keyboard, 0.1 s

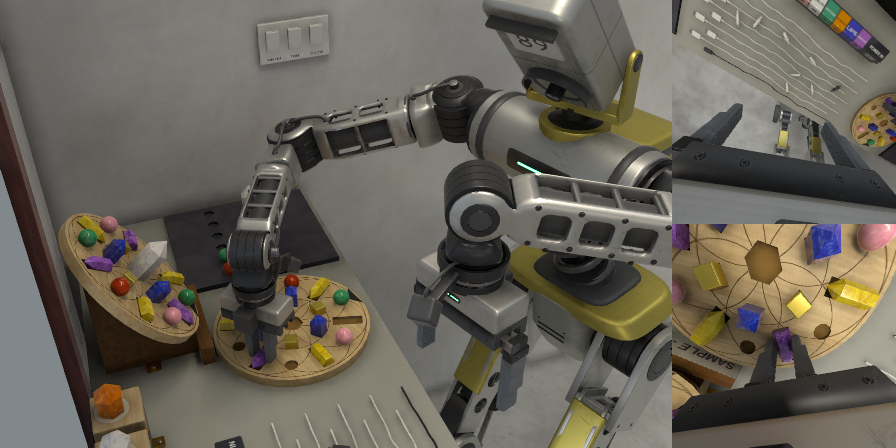R -152 897 956, 0 100 1, 89 0 -46, 22. L 118 598 608, 0 100 0, -60 0 80, 110. Base. Camera 1728, -2 56 83, 100 3 0

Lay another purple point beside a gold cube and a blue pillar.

R> x22
